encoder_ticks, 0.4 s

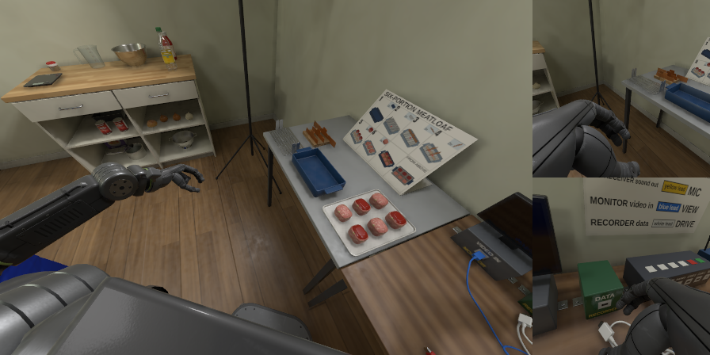R joints -26 29 48 111 15 -72 84, 303 -627 108, 52 -3 -85, -16 -98 -6, 50, tips 12 10 105, 20 72 105, 6 73 105, -8 34 55, -18 33 50. L joints -47 67 37 129 75 -39 51, 408 310 205, 14 -64 -76, -97 -25 4, 27, tips 12 -19 105, 20 -59 105, 5 -59 105, -8 -34 55, -18 -33 50. Torso joints 770. Base. Camera 126 19 637, 63 16 -76, 25 -97 0
1748,2375,2597,3313,2221,1233,3002,50,12,10,105,20,72,105,6,73,105,-8,34,55,-18,33,50,1512,2810,2467,3521,2896,1602,2632,27,12,-19,105,20,-59,105,5,-59,105,-8,-34,55,-18,-33,50,770,0,0,2048

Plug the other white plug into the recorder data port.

1877,2355,2501,3199,2010,1187,3173,34,13,17,104,20,62,105,5,64,105,-8,34,55,-18,33,50,1511,2810,2468,3521,2898,1602,2631,27,12,-19,104,20,-59,105,5,-60,105,-8,-34,54,-18,-33,50,770,0,0,2048
